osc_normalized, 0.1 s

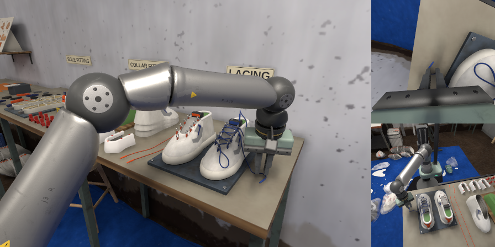R 616 -230 39, 18 7 -98, -37 93 0, 12. Base. Camera 69 -349 374, 77 52 -36, 56 -83 0

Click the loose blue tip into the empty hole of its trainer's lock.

[0.000, 0.000, 0.000, 0.000, 0.000, 0.000, 0.79, 0.000, 0.000, 0.000]
